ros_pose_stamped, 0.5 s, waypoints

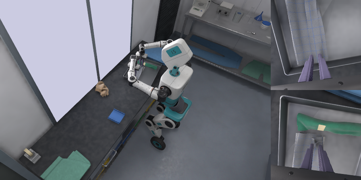R 548 -203 64, -7 -1 -100, -98 -20 7, 16. L 511 -3 65, -7 -2 -100, -98 -20 7, 16. Base. Camera -290 1231 1639, 33 -53 -78, -81 -58 6
right_pose: {position: {x: 0.5476, y: -0.2033, z: 0.0637}, orientation: {x: 0.775, y: -0.631, z: -0.022, w: 0.025}}
right_gripper: {position: 0.0161}
left_pose: {position: {x: 0.5108, y: -0.0028, z: 0.0650}, orientation: {x: 0.776, y: -0.630, z: -0.021, w: 0.028}}
left_gripper: {position: 0.0159}
base: {forward: 0.0000, left: 0.0000, turn_left: 0.000}

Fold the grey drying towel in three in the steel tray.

right_pose: {position: {x: 0.5451, y: -0.2001, z: 0.0778}, orientation: {x: 0.776, y: -0.631, z: -0.013, w: 0.014}}
left_pose: {position: {x: 0.5100, y: -0.0083, z: 0.0779}, orientation: {x: 0.776, y: -0.630, z: -0.009, w: 0.016}}
base: {forward: -0.0001, left: 0.0000, turn_left: 0.000}
